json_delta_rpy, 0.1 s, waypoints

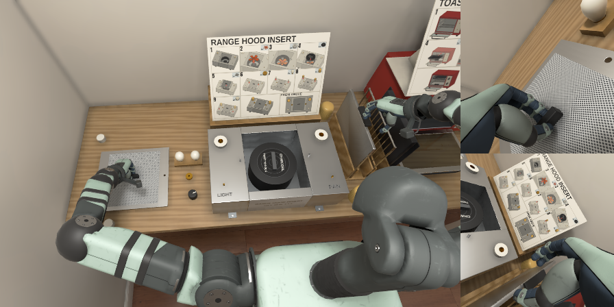R 460 -272 318, 1 0 -100, 90 43 1, 48, tips 12 9 105, 20 69 106, 5 70 105, -8 34 55. L 482 525 26, -1 1 -100, -100 0 1, 7, tips 13 -27 104, 20 -47 105, 6 -47 106, -8 -34 51. Base. Camera 24 198 975, 48 -5 -87, -8 -100 1

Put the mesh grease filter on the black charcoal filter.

{"right": {"position": {"x": -50.6, "y": -6.1, "z": -10.0}, "rotation": {"roll": 0.1, "pitch": 0.0, "yaw": -0.2}, "grip": 0.60, "thumb": {"thumb_x": 0.1, "thumb_y": 0.1, "thumb_z": 0.0}, "index": {"index_x": 0.0, "index_y": 0.1, "index_z": 0.0}, "middle": {"middle_x": 0.0, "middle_y": -0.5, "middle_z": 0.0}, "ring": {"ring_x": 0.0, "ring_y": 0.0, "ring_z": 0.1}}, "left": {"position": {"x": -0.8, "y": -10.0, "z": 80.0}, "rotation": {"roll": -0.3, "pitch": 0.0, "yaw": -0.8}, "grip": 0.00, "thumb": {"thumb_x": 1.1, "thumb_y": -14.2, "thumb_z": -4.7}, "index": {"index_x": -1.8, "index_y": 6.9, "index_z": -2.4}, "middle": {"middle_x": -0.8, "middle_y": 7.5, "middle_z": -3.4}, "ring": {"ring_x": 0.0, "ring_y": 0.0, "ring_z": -2.0}}, "base": {"forward": 0.1, "left": 0.4, "turn_left": 0.0}}
